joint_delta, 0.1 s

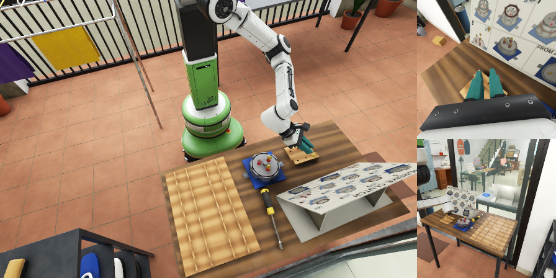R joints -98 50 113 114 7 -77 98, 733 266 94, 51 61 -60, 77 -64 1, 17. Torso joints 589. Base. Camera 1072 -222 884, -55 10 -83, 28 96 -7

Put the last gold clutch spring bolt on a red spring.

R513482469435509506483500 B500500500
